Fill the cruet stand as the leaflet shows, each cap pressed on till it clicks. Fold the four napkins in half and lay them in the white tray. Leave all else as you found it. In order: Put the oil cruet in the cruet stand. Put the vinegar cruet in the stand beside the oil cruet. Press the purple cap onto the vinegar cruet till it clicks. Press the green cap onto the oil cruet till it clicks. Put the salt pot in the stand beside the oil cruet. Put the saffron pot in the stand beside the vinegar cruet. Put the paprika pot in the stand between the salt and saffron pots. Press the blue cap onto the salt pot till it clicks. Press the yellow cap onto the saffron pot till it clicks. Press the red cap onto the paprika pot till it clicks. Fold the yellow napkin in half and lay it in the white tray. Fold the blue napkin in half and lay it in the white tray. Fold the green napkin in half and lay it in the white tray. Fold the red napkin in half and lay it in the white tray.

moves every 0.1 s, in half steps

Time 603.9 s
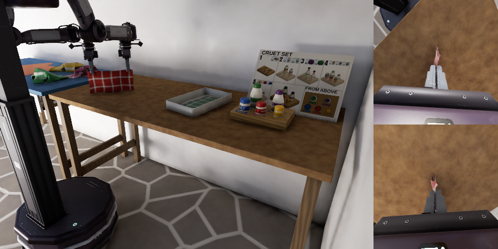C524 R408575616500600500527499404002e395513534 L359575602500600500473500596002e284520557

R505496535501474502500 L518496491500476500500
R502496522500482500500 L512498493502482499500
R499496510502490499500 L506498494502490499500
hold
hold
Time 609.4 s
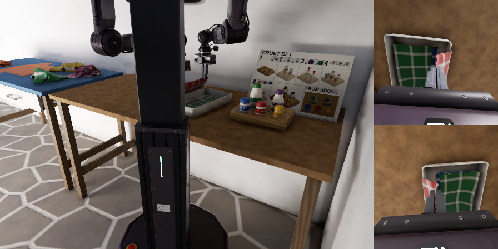C524 R522579580500600501576500435002e546512502 L489580542500600501424499566002e426520479

R531524472 L529524472
R527526473 L525526475
R524526477 L524526477
R522528477 L522526477
R522526477 L522526477
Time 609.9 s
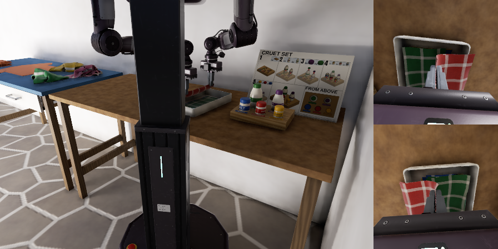C524 R530587574500600500576500435002e553514496 L496587535500600501424499565002e425520482

R522524477 L522524477
R522520479 L520520480
R518516482500500500500 L520518482
R518516482 L518516484
R516516484 L516516484
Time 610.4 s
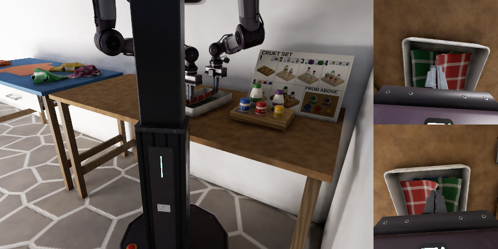C524 R536593569500600500576500435002e558515491 L502593530500600501424499565002e427520486

R514514484 L514516484
R512514484 L514514484
R515516486 L513514486
R513514486 L511514487
R509510489 L509512489
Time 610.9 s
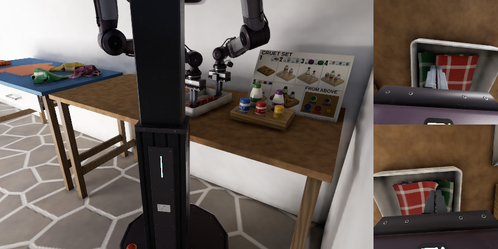C524 R540598565500600500576500435002e562515488 L506598527500600501424499565002e429520488

R505508491 L507508491
hold
R500500498
hold
hold
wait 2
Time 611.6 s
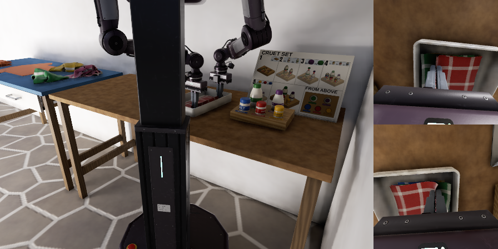C524 R541599564500600500576500435002e563515488 L507599526500600501424500566002e429520488

R498496498
R496496498 L496500498
hold
hold
hold
R498498498500500500526 L498498498500500500526
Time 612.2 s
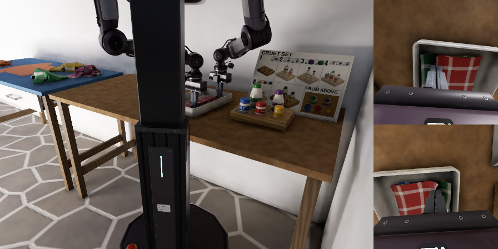C524 R541599564500600500576500435002e562515488 L507599526500600501424500566002e429520488

hold
hold
hold
hold
hold
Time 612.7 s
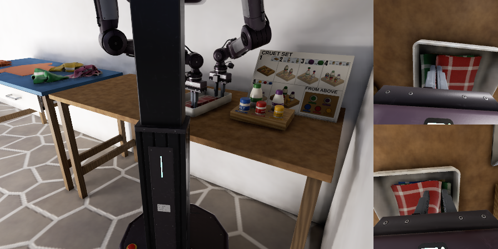C524 R541599564500600500576500435028e562515488 L507599526500600500424500566006e429520488

hold
hold
hold
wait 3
R500492498 L500492498
R500486498 L500486498
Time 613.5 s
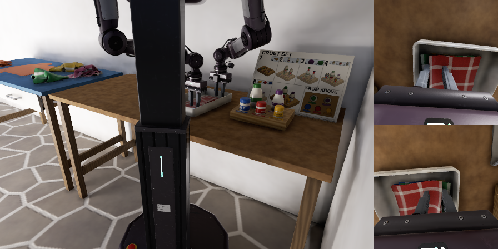C524 R541598564500600500576500434028e562515488 L507598526500600500424500566028e429520488

R500478496 L500480498
R498474496 L498474496498500500500
R496470498 L496470498
R492468503e476506505 L492468503
R483464512 L483464512
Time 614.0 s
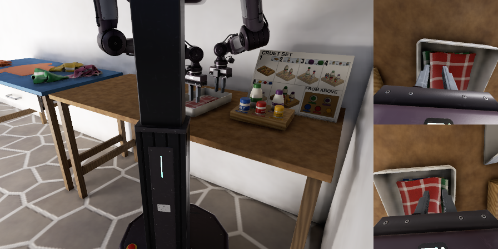C524 R540591565500600500576501435028e559516487 L507591526500600500424500565028e429520485

R474460519 L474460519
R469458526 L469460524
R469460524 L469464524
R474468519 L474470519
R481478512 L483478512
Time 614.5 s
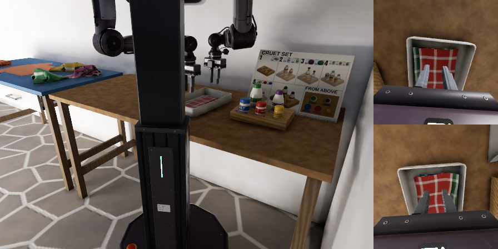C524 R533581571500600500576500435028e550516493 L499581532500600499424500565028e427520480

R491488505 L491488505
L498496500
hold
hold
R483498490500504500540 L479498496500504500540
